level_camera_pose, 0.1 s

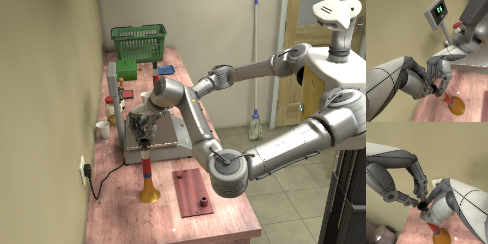R -171 693 1096, 6 60 -79, -100 1 -6, 7, tips 16 33 134, 18 64 135, 7 48 68, -11 46 60. L -165 648 1089, -6 100 3, 87 7 -48, 5, tips 17 -40 134, 25 -61 135, 6 -61 135, -11 -62 132. Base. Camera 941, -2 49 87, 100 4 0
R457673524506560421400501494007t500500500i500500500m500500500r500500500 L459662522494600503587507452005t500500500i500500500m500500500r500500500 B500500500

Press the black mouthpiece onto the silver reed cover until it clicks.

R457673524506560421400501494000t501510498i501490497 L459665522494600503587507452005t500501500
